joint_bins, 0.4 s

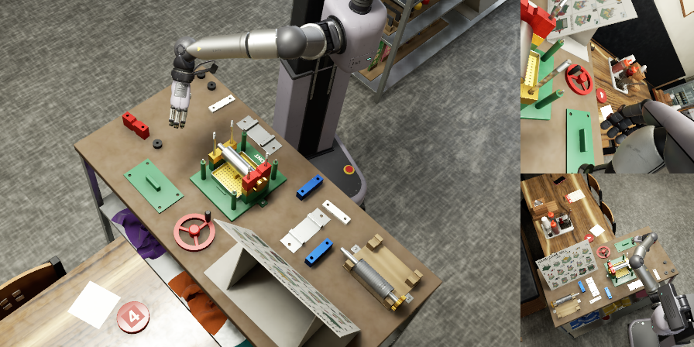R joints 142 31 -104 102 -91 74 63, 127 -610 202, -3 -12 -99, 88 -48 3, 46, tips 13 10 104, 18 68 105, 3 68 105, -10 69 102. Torso joints 765. Base. Camera 1207 -950 1646, -47 27 -84, 42 91 6

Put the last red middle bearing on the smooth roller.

134 179 114 90 145 107 156 147 128 128 128 128 128 128 128 128 128 128 128 128 128 128 128 128
